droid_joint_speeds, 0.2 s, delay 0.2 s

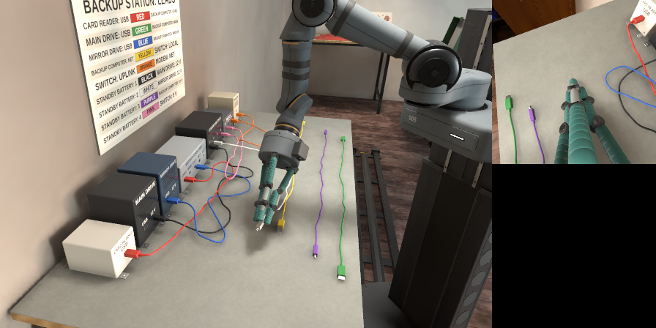R joints -13 52 58 124 -67 -56 -18, 597 10 77, 53 52 -67, 85 -37 37, 13. Torso joints 830. Base. Camera 900 618 552, -35 -82 -45, -92 39 1

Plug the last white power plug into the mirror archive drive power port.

[-0.21, 0.31, -0.12, 0.17, 0.66, -0.04, -0.02, 1.00, -0.002, 0.000, 0.000, 0.00]
